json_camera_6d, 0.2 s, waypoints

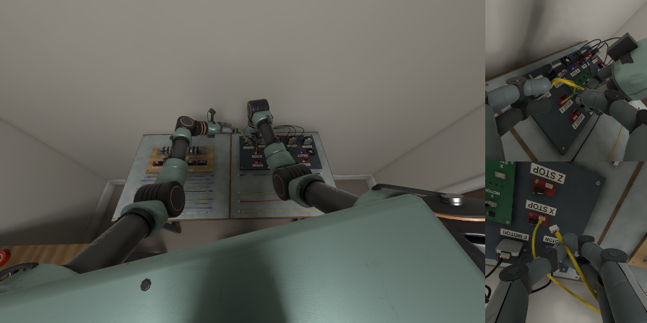R 39 -99 838, -9 45 89, -93 29 -24, 0, tips 0 -7 147, 12 4 149, -12 1 147. L -46 -161 784, 78 -12 62, 62 34 -71, 29, tips 0 24 130, 12 -23 130, -12 -23 130. Base. Camera 812, 0 -51 -86
{"right": {"position": [0.039, -0.099, 0.838], "rotation": [0.364, 0.843, -0.395, -0.927, 0.289, -0.238], "gripper": 0.000, "thumb": [0.000, -0.007, 0.147], "index": [0.012, 0.004, 0.149], "middle": [-0.012, 0.001, 0.147]}, "left": {"position": [-0.046, -0.161, 0.784], "rotation": [0.125, -0.932, -0.340, 0.616, 0.342, -0.710], "gripper": 0.029, "thumb": [0.000, 0.024, 0.130], "index": [0.012, -0.023, 0.130], "middle": [-0.012, -0.023, 0.130]}, "base": [0.000, 0.000, 0.000]}

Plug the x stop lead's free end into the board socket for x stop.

{"right": {"position": [0.039, -0.099, 0.838], "rotation": [0.364, 0.843, -0.395, -0.927, 0.289, -0.238], "gripper": 0.000, "thumb": [0.000, 0.000, 0.144], "index": [0.012, -0.003, 0.145], "middle": [-0.012, -0.002, 0.145]}, "left": {"position": [-0.048, -0.160, 0.783], "rotation": [0.126, -0.932, -0.340, 0.616, 0.342, -0.709], "gripper": 0.029, "thumb": [0.000, 0.024, 0.130], "index": [0.012, -0.023, 0.131], "middle": [-0.012, -0.023, 0.130]}, "base": [0.000, 0.000, 0.000]}
